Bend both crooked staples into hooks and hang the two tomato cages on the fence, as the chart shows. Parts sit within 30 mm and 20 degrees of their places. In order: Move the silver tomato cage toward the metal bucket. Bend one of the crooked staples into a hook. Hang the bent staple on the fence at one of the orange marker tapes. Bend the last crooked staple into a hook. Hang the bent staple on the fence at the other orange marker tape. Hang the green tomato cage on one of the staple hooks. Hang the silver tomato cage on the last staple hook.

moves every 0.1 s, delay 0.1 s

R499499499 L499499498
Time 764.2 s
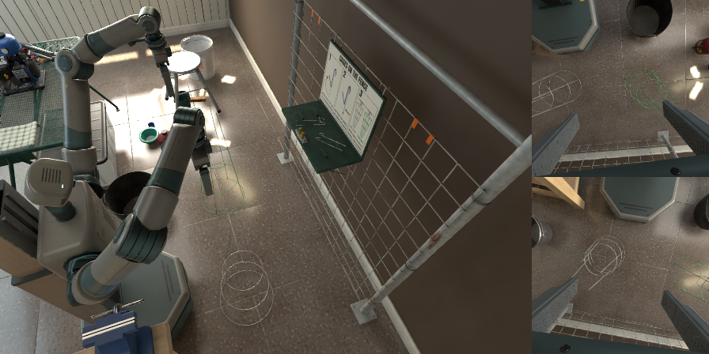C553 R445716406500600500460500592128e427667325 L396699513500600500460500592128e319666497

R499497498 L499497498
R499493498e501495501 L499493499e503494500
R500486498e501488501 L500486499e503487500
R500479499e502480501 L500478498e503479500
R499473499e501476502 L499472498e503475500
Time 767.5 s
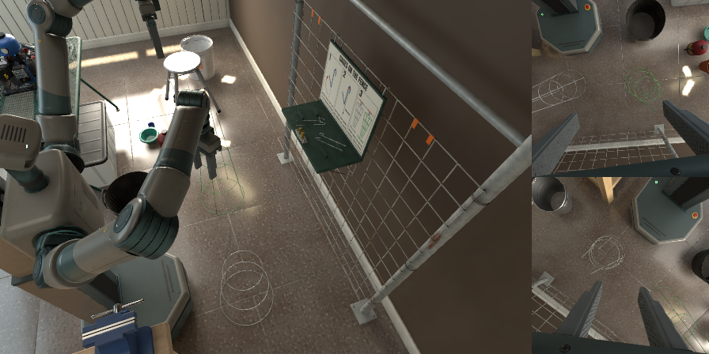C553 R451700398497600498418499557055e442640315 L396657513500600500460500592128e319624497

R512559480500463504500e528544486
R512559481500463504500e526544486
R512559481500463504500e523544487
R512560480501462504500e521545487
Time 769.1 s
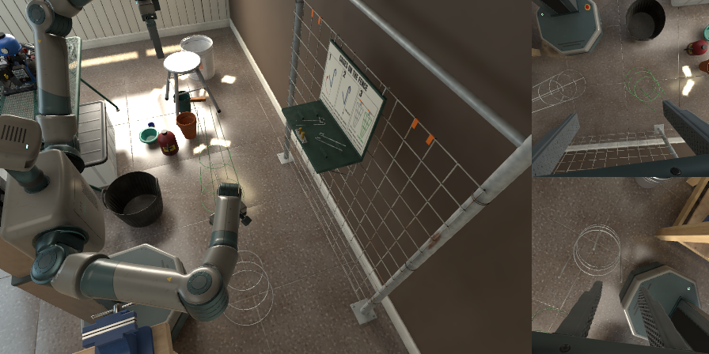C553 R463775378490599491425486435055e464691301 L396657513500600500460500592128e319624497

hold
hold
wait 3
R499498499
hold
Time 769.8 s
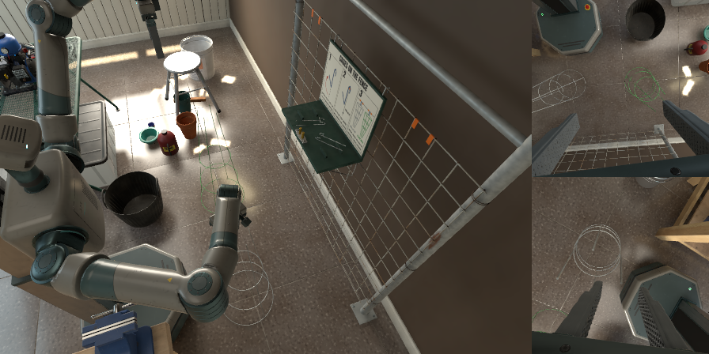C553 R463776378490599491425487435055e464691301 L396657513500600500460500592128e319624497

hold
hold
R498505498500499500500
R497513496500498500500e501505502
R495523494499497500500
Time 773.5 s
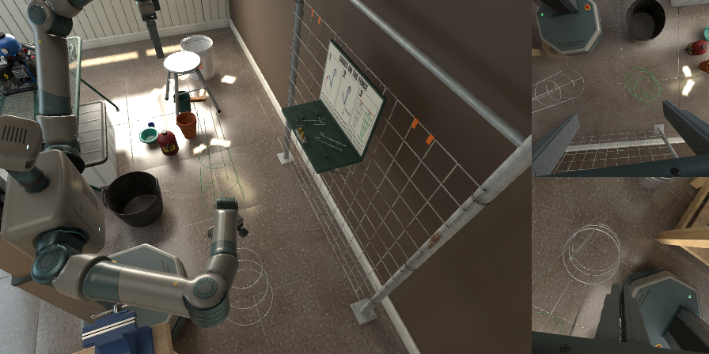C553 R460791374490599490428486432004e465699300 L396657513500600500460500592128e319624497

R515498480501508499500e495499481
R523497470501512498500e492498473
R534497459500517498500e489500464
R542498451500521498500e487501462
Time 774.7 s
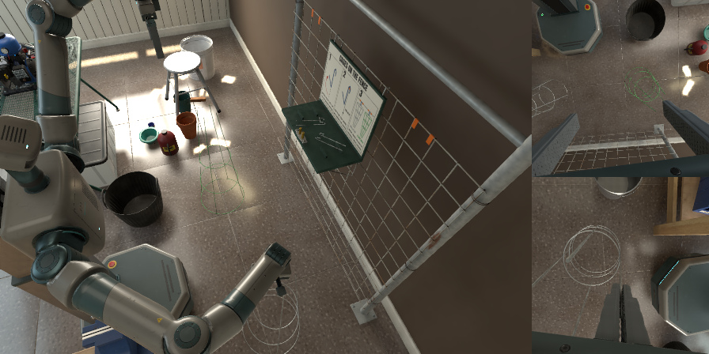C553 R501791336485599499402485488004e457702275 L396657513500600500460500592128e319624497

R533502481499512497500
R520509490500508498500
R510516496500504498500
R503520499
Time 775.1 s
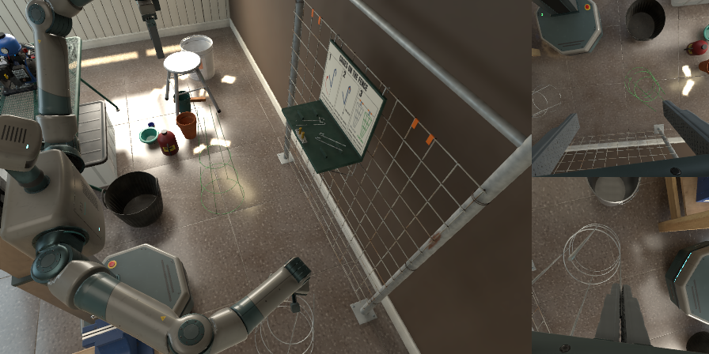C553 R514792329486599501401486504004e458704277 L396657513500600500460500592128e319624497

R500520500
R500515501e504507508
R499508500
R499503500499500500540
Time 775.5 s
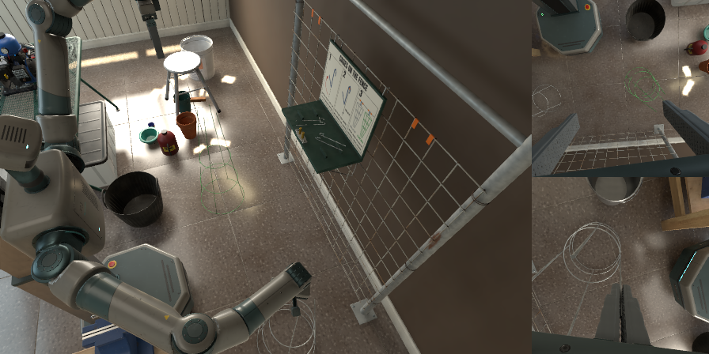C553 R516800328487599501401487507004e458708279 L396657513500600500460500592128e319624497

R499500500499500500540
R499500500499500500534
hold
R499498500
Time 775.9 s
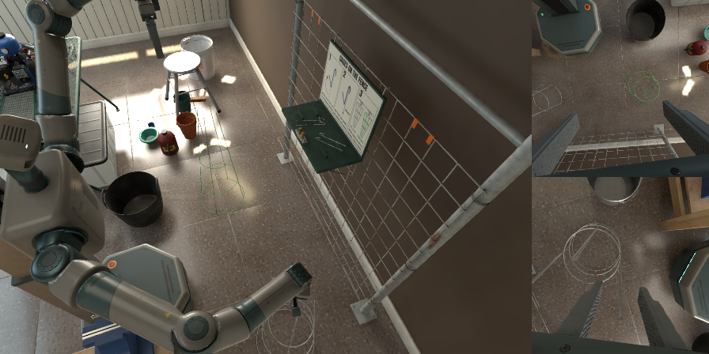C553 R516801328486599501401486507056e459708280 L396657513500600500460500592128e319624497

R500490500
R501478500
R504463500
R505451500e500478503
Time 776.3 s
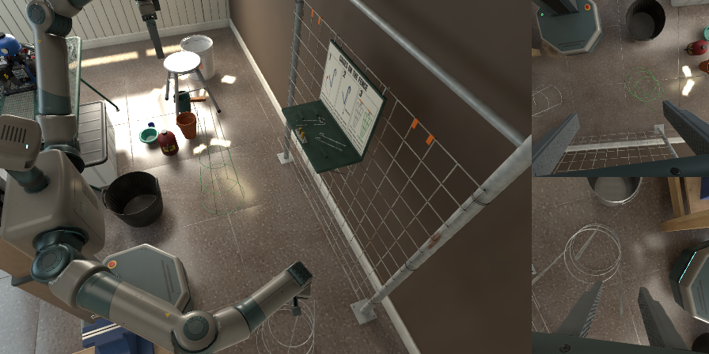C553 R516798328486599500401486507056e459707280 L396657513500600500460500592128e319624497

R504444501499500498500
R501443504498500496500
R492446511495502489500
R484451519492503482500
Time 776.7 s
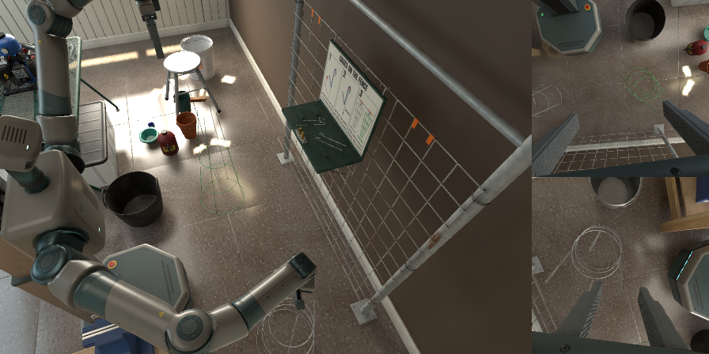C553 R518781329489599500401489507056e458699278 L396657513500600500460500592128e319624497

R474452526489504475500
R468451532487504471500e491462498
R468453532488504470500
R472460528490503474500
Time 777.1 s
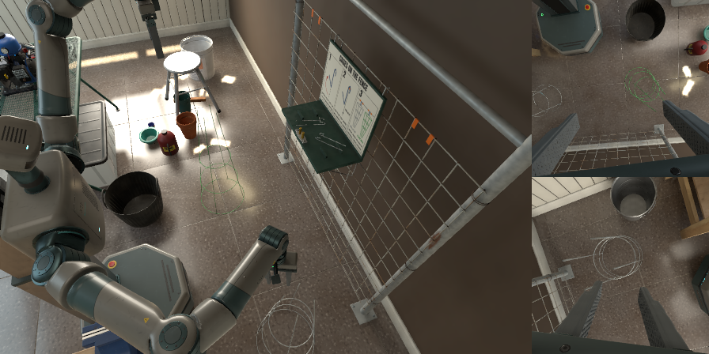C553 R511765336514598489402516511056e454688274 L396657512500600500460500592128e319624497

R480472520493503482500
R489484510496502491500
hold
hold
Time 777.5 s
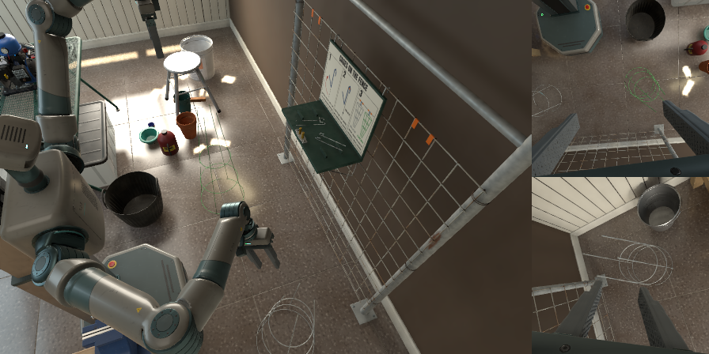C553 R503754344537590479409540511056e453679277 L396657513500600500460500592128e319624497

hold
hold
hold
hold
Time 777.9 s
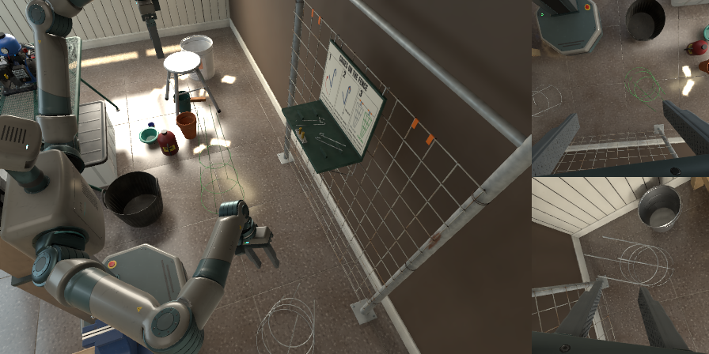C553 R503753344538590478410541511056e453679278 L396657513500600500460500592128e319624497

R499500500
hold
hold
R498499500
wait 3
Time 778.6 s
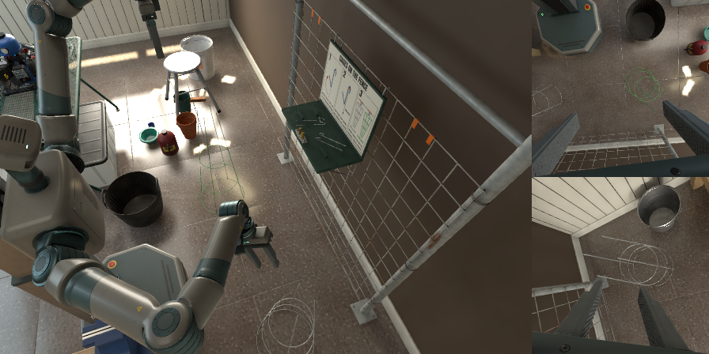C553 R503754344538590478409541511056e453679278 L396657513500600500460500592128e319624497

R499498500
R500495500e501495502 L499495499e503496500
R500488500e501488502 L499488499e503489500
R499479500e501480502 L499479499e504480500
R499471500e500474501 L498471500e504475499
R498467500e500472501 L498468500e505472498
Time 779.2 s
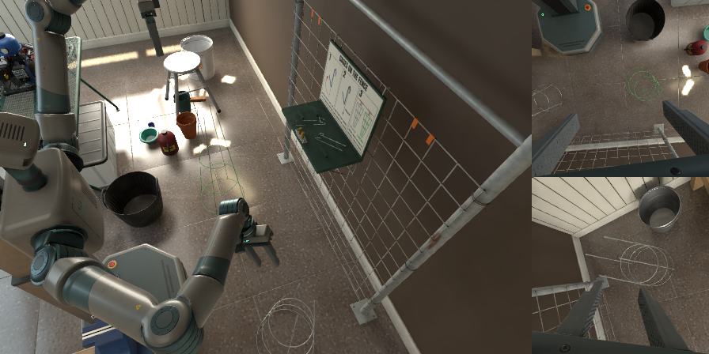C553 R503750344538590478409541511056e453675278 L396654513500600500460500592128e319621497

R499468499e500472501 L498468500e505472498
R499470499e501473501 L499470499e505473499
R499473499e501474502 L499472499e504474500
R499473500e501475502 L499474500e503474501
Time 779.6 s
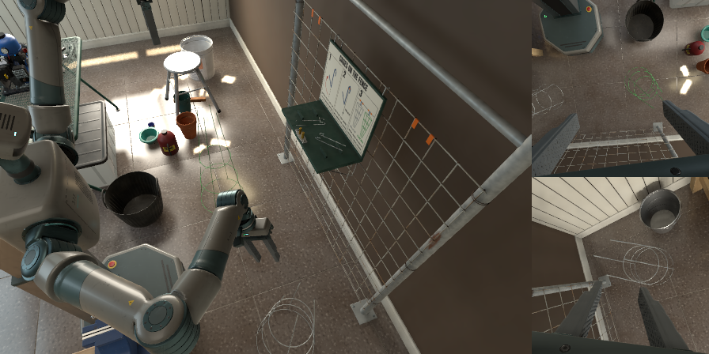C553 R503740344538590479410541511056e453666278 L396643513500600500460500592128e320611496

R499473500e501474502 L498474500e503474501
R499473500e501474502 L498473500e503474500
R499476499e501475502 L498476499e502475501
R499482499e502480502 L499482499e501479503
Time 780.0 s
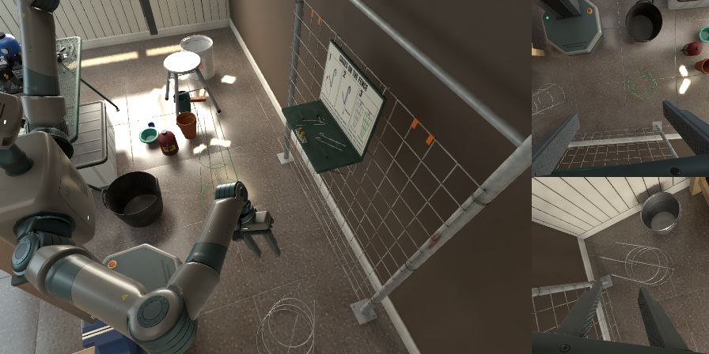C553 R503731344538590478409541511056e453657278 L396634513500600500460500592128e320602496

hold
hold
R499499500 L499499500
hold
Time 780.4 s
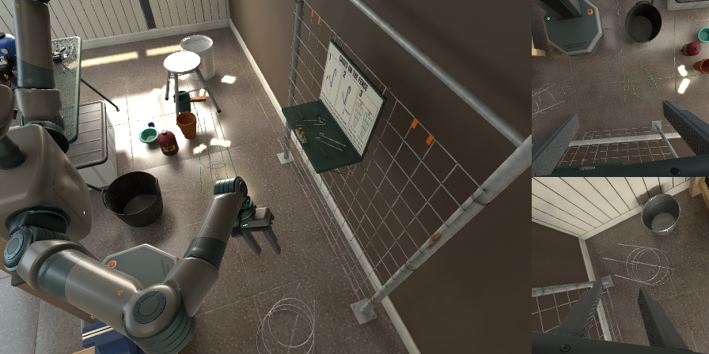C553 R503727344538590478409541511056e453652278 L396630513500600500460500592128e319597497

hold
hold
B501500500
B505501500
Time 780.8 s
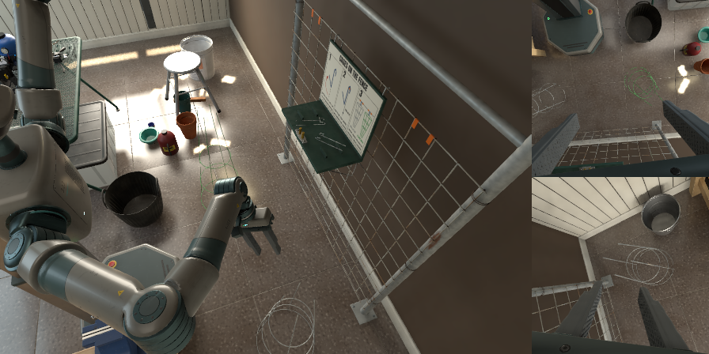C553 R503727344538590478410541511056e453652278 L396630513500600500460500592128e319597497

B511503500
B518505501
B524507501
B530508501
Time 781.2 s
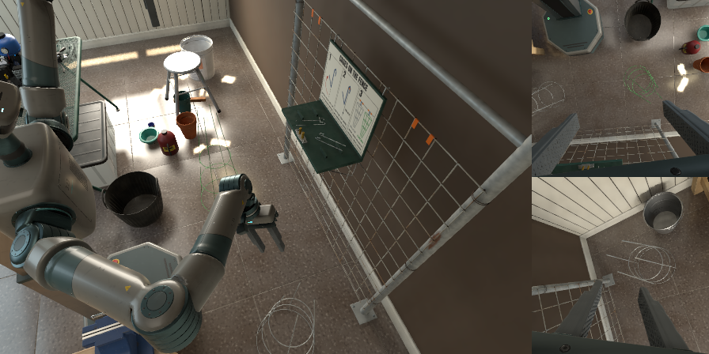C553 R507726348538590479410541511056e457652281 L400630516500600500460500592128e323597500

B536509501
B541511502
B546512502
B550513502
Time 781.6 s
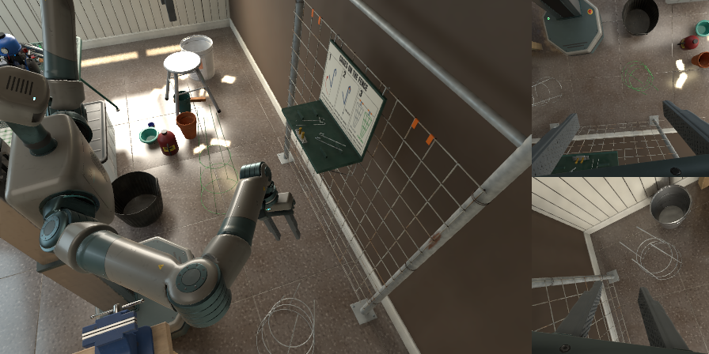C553 R520727359538590479409541511056e469652291 L412630527500600500459500591128e334597509

B553514502
B555515502
B557515502
B558515502
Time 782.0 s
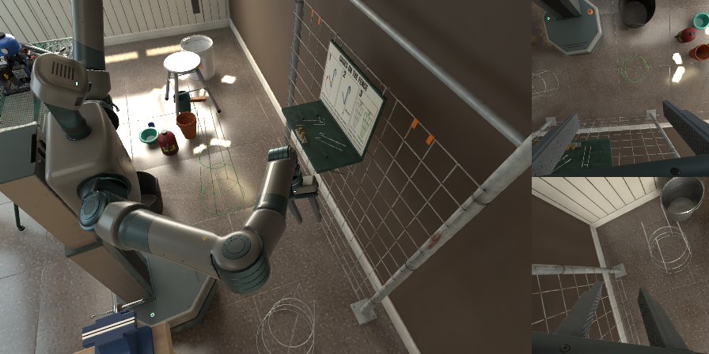C553 R539727375538590479409541510056e488652306 L430630542500600500459500591128e351597523

B558516502
B558516502
B557515502
B555514502
